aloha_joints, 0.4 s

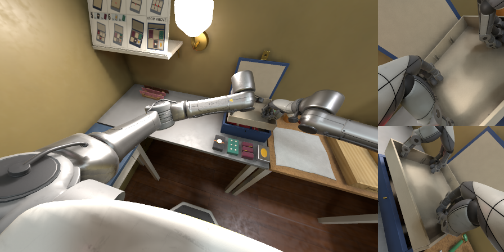R joints 57 71 -70 117 51 -44 33, 655 -251 124, 11 -6 -99, 79 61 6, 0, tips 21 62 125, 25 79 135, 7 62 135, -12 63 133. L joints 61 13 -55 89 28 -91 57, 683 -80 123, -4 9 -100, -97 22 6, 80, tips 11 -3 134, 25 -100 135, 6 -100 135, -12 -99 132. Torso joints 691. Base. Camera 129 19 603, 60 18 -78, 28 -96 0
[1.068, 0.218, -0.967, 1.560, 0.486, -1.596, 1.002, 0.77, 0.011, -0.003, 0.134, 0.025, -0.100, 0.135, 0.006, -0.100, 0.135, -0.012, -0.099, 0.132, 1.002, 1.234, -1.223, 2.041, 0.897, -0.764, 0.581, 0.00, 0.021, 0.062, 0.125, 0.025, 0.079, 0.135, 0.007, 0.062, 0.135, -0.012, 0.063, 0.133, 0.691, 0.000, 0.000, 0.000]

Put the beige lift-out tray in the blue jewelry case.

[1.039, 0.237, -0.961, 1.571, 0.474, -1.560, 0.999, 0.82, 0.010, 0.002, 0.133, 0.025, -0.100, 0.135, 0.006, -0.099, 0.135, -0.015, -0.096, 0.133, 0.999, 1.220, -1.226, 2.036, 0.852, -0.799, 0.603, 0.00, 0.021, 0.063, 0.125, 0.025, 0.079, 0.135, 0.007, 0.062, 0.135, -0.012, 0.053, 0.129, 0.691, 0.000, 0.000, 0.000]
